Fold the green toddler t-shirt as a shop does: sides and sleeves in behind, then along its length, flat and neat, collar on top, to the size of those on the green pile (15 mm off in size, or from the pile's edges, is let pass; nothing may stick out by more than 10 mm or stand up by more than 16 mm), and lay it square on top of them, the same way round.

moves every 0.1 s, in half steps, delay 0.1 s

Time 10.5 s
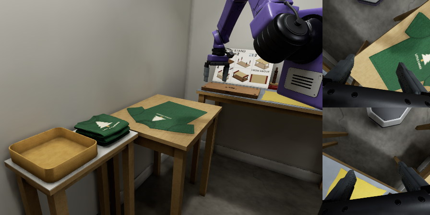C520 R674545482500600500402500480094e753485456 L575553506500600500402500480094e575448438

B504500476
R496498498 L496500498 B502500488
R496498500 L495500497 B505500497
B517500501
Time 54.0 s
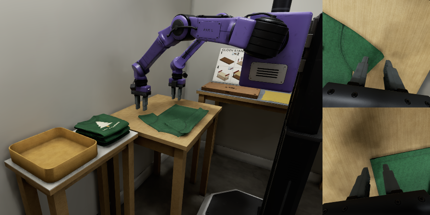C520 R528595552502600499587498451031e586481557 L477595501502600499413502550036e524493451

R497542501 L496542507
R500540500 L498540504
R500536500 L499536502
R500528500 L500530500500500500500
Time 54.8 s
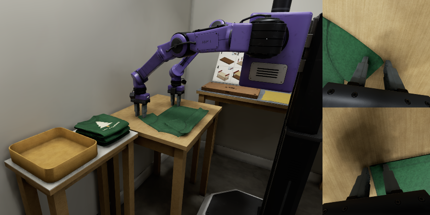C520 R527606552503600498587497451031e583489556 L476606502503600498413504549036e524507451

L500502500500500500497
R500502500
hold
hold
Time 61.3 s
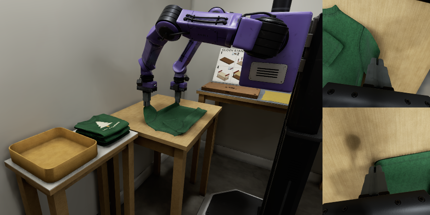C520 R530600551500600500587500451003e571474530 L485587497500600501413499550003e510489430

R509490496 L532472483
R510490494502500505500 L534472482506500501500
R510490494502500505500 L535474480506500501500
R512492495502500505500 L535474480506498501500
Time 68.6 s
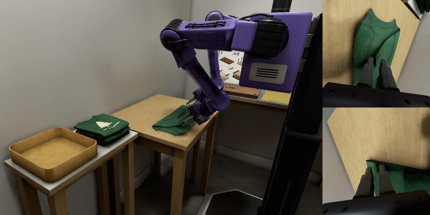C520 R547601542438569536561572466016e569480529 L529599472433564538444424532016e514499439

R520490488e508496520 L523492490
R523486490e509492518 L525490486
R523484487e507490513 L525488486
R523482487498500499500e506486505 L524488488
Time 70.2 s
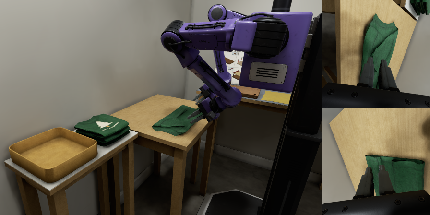C520 R555593537440572535563570465016e573472532 L539593467433564538444424532016e514500440

R498494499491498500540 L494494503501500494540
R496490500485498499540 L487490504502500488540
R494486499480498499538 L483486507504502484538
R492482498475498501500 L479482510504502479500
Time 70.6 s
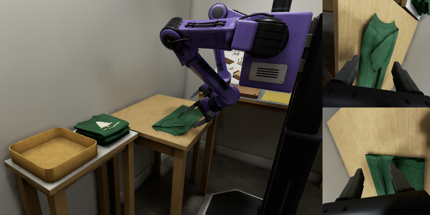C520 R555592537440574530563568462073e574471534 L537592468436567538441425531087e514498439

R492480498470498501500 L476480512505502478500
R491480495467498499500 L473480513504502475500
R491480495468498497500 L471480512502502474500
R492482494472496490500 L469482511497502471500
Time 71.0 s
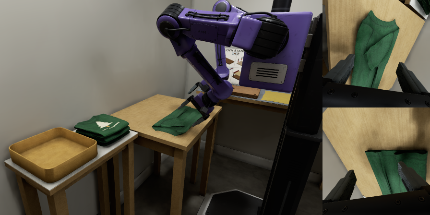C520 R554589536439577518563561452094e581465542 L533589469445573540433433530094e511488432

R492482494476494485500 L469482511491504470500
R491482491479492480500 L468482510487504469500
R489482490480492478500 L468482510484504469500
R489482490482492477500 L468482510484504469500
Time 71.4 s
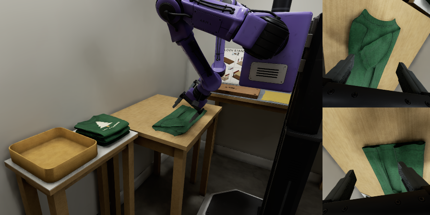C520 R552587535445583505569549447094e590460548 L528587471458583537424446535094e510476423

R489484487482492477500 L467484512484506469500
R489486486482492477500 L468486510484506469500
R489486486482492477500 L470486509485506468500
R492490485482492477500 L478488509485504468500
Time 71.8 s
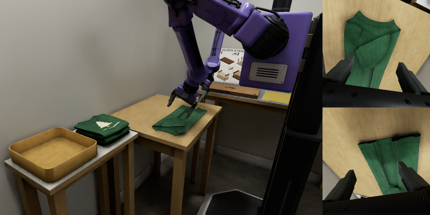C520 R550584533456589495576535446094e595455549 L523585472473592529417462541094e513465417

R492492485482492477500 L482492509484504469500e553444545
R496498487490494475500 L486494509483502476500
R497500487500496473500 L487496511484502483500e548470556
R497502489508496471500 L487498511484502487500e519494532
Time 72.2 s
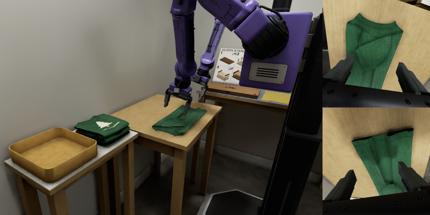C520 R549583531468594486582520446094e597454549 L520584473488597520413480546094e520456422

R497504489513496471500 L490502506484502487500e489516503
R498504490516496470500 L494506503481502488500e470530484
R498506490516496470500 L497508501480502487500
R500508491515498472500 L501508503481502488500
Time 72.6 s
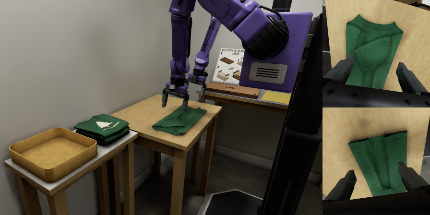C520 R549584530484598491586510449094e589452537 L518584475494599511413489548094e521457425

R499508493513498475500 L502508501483502489500
R501508494513498480500 L503508499486500493500
R500506496510498485500 L503506499489500494500
L503504499
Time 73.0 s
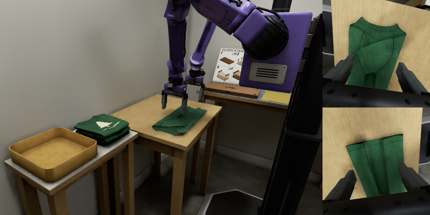C520 R549585528497600498587502451094e583453524 L519585475499600502413498549094e517462424

hold
hold
hold
hold
R500504500 L500504500500500500495
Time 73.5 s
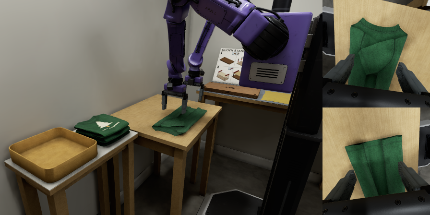C520 R549586528500600500587500451094e581453521 L519586475500600500413500549094e517463424

R500508500 L501508503
R500512500 L501514503500500500495
R500518500 L502518505
R500522500 L502524505500500500495
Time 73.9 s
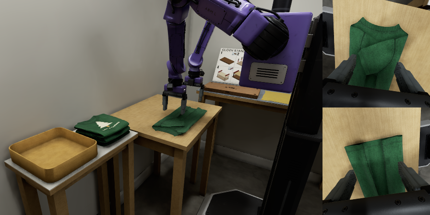C520 R549587528500600500587500451094e580454521 L519587475500600500413500549086e516464425

R500526500 L503526506
R500528500 L503530506
R500530500 L503530506
R499530502 L502530505
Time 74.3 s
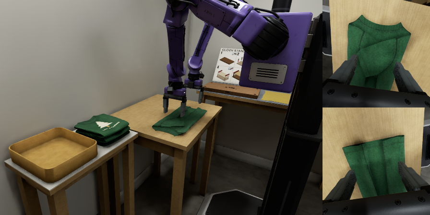C520 R549590528500600500587500451094e578457521 L519591476500600500413500549081e516467428

R499530502 L502530505
R500530500 L502528505
R500530500 L503528504
R500530500 L501528503
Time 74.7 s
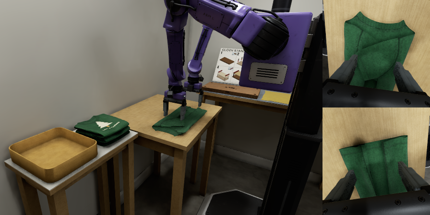C520 R549595528500600500587500451094e576461522 L520595477500600500413500549081e516470431

R500530500 L500530500
R500530500 L500530500
R501530498 L500528500
R500528500 L500524500
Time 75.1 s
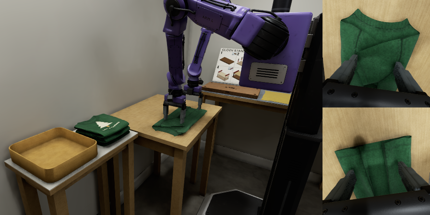C520 R549600528500600500587500451094e574465523 L520600477500600500413500549081e516473434

R500526500 L500522500
R500520500 L500518500
R500516500 L500514500500500500497
L501508498500500500509
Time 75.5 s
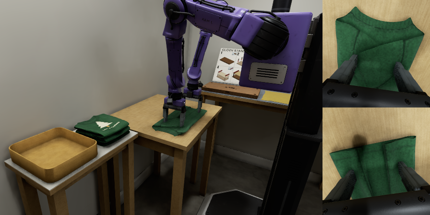C520 R549604528500600500587500451094e572469523 L520604477500600500413500549081e516476435

hold
L500502500
hold
hold
hold
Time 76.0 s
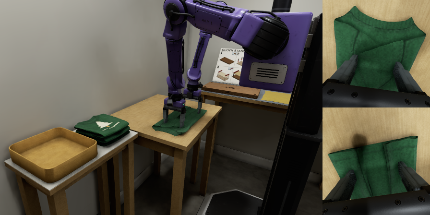C520 R549605528500600500587500451094e571469523 L520605477500600500413500549080e516476436

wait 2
R501502498500502500500 L497502501500502500500
R504502497500504500500 L495502502500504500500
R505502496500508500500 L492502503500508500500e491510491
R507502495500510500500 L488502505500510500500e489512487
R508502493500514500500 L483502507500514500500
R509502491498516499500 L479502510500516500500
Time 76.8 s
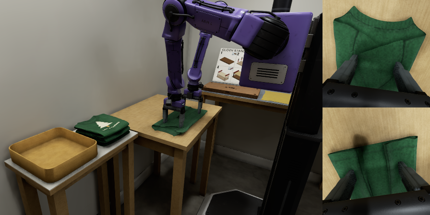C520 R549605528500600500585500448094e571469523 L519605477500600500415500552080e515477435

R510502489498516499500 L479502510500518500500
R510502489500518500500 L479502510500518500500
R511502488501518498500 L478502511500518500500
R511502488501518498500 L480502512500518500500
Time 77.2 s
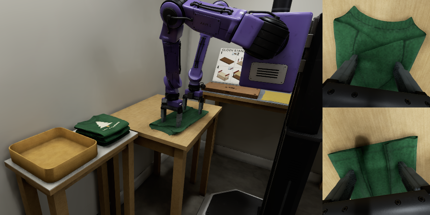C520 R551605526500600500581500441094e571469522 L516605479500600500419500559080e513479433

R509502487500518500500 L480502512500518500500
R508502488500518500500 L480502512500518500500
R508502488500518500500 L480502512500518500500
R509502487500518500500 L482502513502518501500
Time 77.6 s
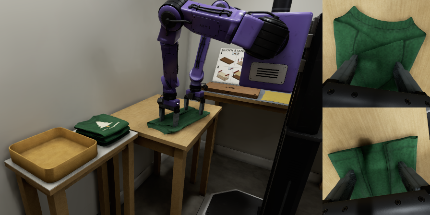C520 R552605524500600500574500433094e571469519 L513605480501600500425501567080e512482431

R509502487500516500500 L483502511502518501500
R506502488500514500500 L483502511500516500500
R506502489498512499500 L486502511500512500500
R504502493498510499500 L491502509500508500500
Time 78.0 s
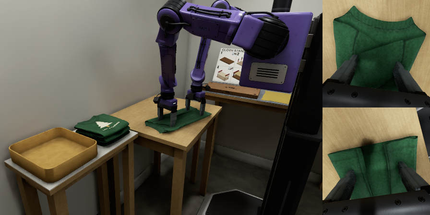C520 R553605523500600500568501427094e571468518 L511605482500600500432500573080e511484430

R503502495
L496502503
L497502501500502500500
hold
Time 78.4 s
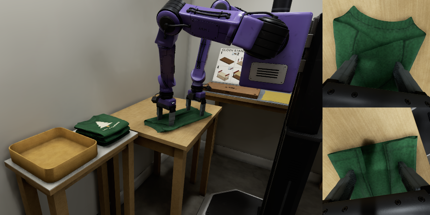C520 R554605522500600500565500424094e571468517 L509605483500600500435500576080e510485430

L499502502
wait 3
Re500502509
Re501502516
Re502502521
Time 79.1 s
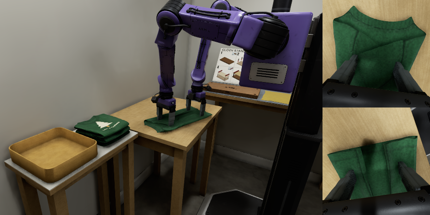C520 R554605522500600500565500424094e571468518 L509605483501600500435500576080e510485430

Re503502524
Re504502527
R502502501e505502530
Re506504532
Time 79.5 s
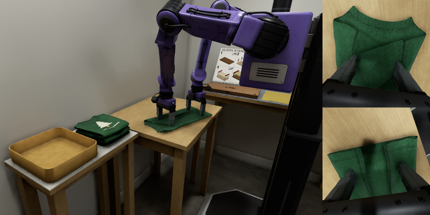C520 R554605521500600500565500424094e571468521 L509605483500600500435500576080e510485430

Re508504538
Re509506543
Re511508548
Re514512559
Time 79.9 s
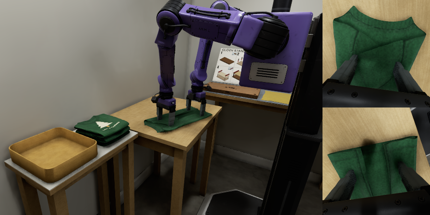C520 R554605521500600499565500424094e573469526 L509605483501600500435500576080e510485430

Re521518574
Re528526589
Re538536605
Re548552617
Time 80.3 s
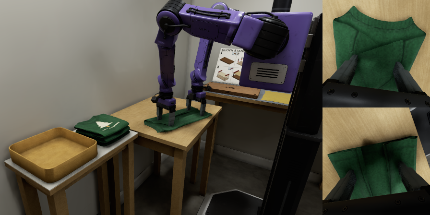C520 R554605521500600499565499424094e576470536 L509605483501600500435500576080e510485430

R499502502e558568622
Re558570606 L499502502
R499502502502504501500e542552571 L495502504500504500500
R501502498502506501500 L493502505500506500500
